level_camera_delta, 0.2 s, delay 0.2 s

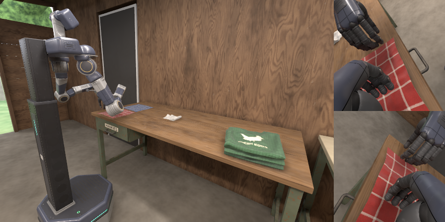R -471 380 1366, 0 100 0, -75 0 66, 42, tips 15 19 124, 21 75 125, 4 75 125, -13 76 122, -28 78 110. L -620 381 1492, 1 100 0, -83 1 55, 41, tips 15 -19 124, 21 -75 125, 4 -76 125, -12 -77 122, -27 -78 109. Base. Camera 1243, 1 26 97, 100 -2 0

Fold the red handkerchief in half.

R486506511501493500499t500500500i500499500m500499500r500499500l500499500 L491505500500509500501t500501500i500501500m500501500r500500500l500500500 B500500500
